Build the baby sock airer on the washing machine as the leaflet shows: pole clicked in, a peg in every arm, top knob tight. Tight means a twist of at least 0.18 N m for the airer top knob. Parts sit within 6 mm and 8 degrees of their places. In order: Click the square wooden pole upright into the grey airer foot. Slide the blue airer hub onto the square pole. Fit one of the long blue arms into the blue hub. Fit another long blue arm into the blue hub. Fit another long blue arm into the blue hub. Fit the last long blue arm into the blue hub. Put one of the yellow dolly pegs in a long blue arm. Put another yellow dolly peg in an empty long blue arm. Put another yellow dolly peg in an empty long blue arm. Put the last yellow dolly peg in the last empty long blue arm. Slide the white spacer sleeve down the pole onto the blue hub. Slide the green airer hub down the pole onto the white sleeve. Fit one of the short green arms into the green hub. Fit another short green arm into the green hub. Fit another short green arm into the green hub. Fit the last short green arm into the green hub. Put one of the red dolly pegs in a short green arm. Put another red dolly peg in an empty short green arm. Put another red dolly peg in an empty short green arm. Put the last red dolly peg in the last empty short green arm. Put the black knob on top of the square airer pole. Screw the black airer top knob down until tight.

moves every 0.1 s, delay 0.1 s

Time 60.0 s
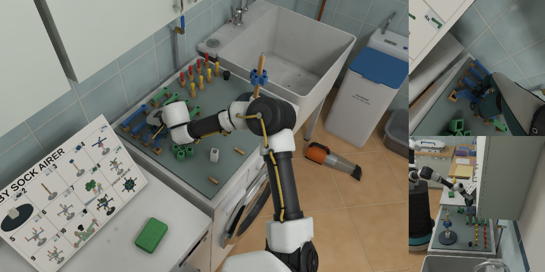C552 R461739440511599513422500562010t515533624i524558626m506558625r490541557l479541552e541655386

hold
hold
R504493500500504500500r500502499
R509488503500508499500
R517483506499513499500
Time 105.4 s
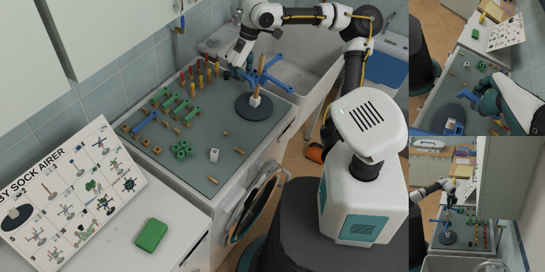C552 R535696471524596512428526436010t515535625i524560625m506559626r490543556l478541551e618649473

R505498500499481501500
R505498500499481501500
R505497500498481501500
R505497500498481501500
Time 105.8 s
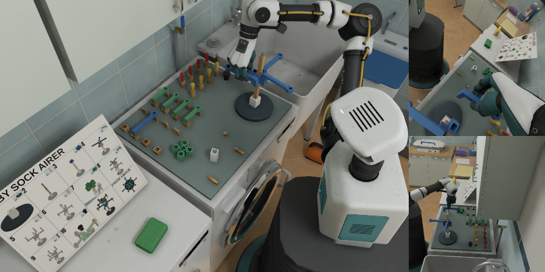C552 R537696472519597517448524418010t515535625i524560625m506559626r490543556l478541551e616647472

R505498500499481501500
R506498500499480501500
R505498500499480501500
R505497500498481500500
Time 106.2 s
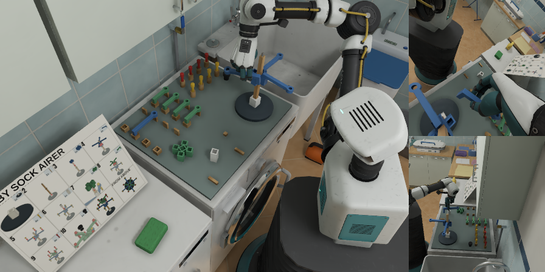C552 R538696472512597519472521407010t515535625i524560625m506559626r490543556l478541551e613644470

R505497500498481500500
R504497501498481501500
R504498501499481501500
R504498501499481501500
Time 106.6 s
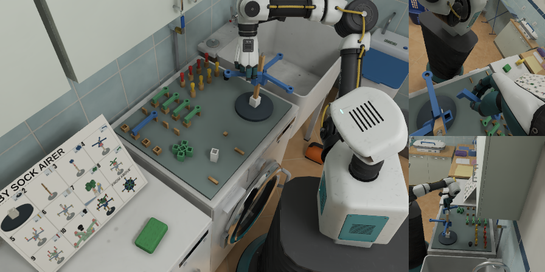C552 R540696473506598519498519402010t515535625i524560625m506559626r490543556l478541551e610641468

R504498501498481500500
R504498502498481500500
R503499503498481500500
R503499503498481501500
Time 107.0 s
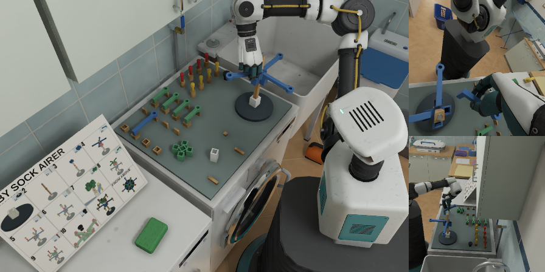C552 R541696474501599517524516404010t515535625i524560625m506559626r490543556l478541551e606638466

R502499503497481501500
R502500504497481500500
R501501505496481499500
R500502506495482499500
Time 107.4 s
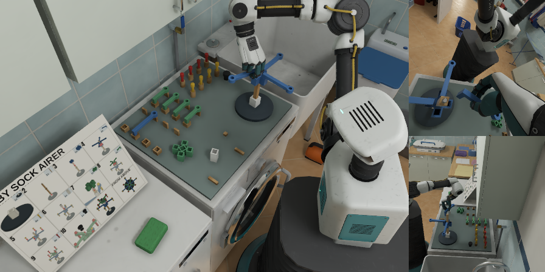C552 R541696476496599512548513413010t515535625i524560625m506559626r490543556l478541551e602637465

R500503507494482498500
R501504509494483497500
R503505511494485497500
R503504509494488497500
